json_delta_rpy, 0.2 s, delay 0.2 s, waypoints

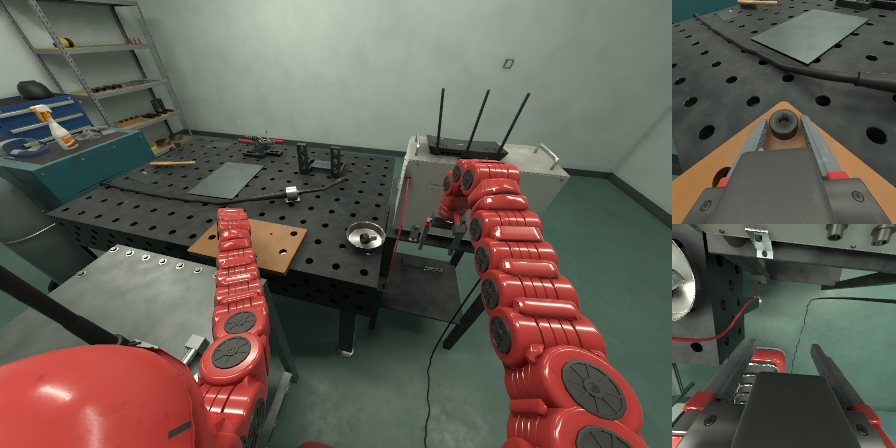R 719 -159 106, 0 0 -100, 0 -100 0, 80. L 748 647 34, 52 64 -57, 78 -63 0, 48. Camera 168 23 631, 73 19 -66, 25 -97 0

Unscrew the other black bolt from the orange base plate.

{"right": {"position": {"x": -1.6, "y": -1.9, "z": 1.7}, "rotation": {"roll": 0.0, "pitch": -0.1, "yaw": -0.1}}, "left": {"position": {"x": -0.3, "y": 0.9, "z": 0.3}, "rotation": {"roll": -0.3, "pitch": -0.1, "yaw": -28.7}}}
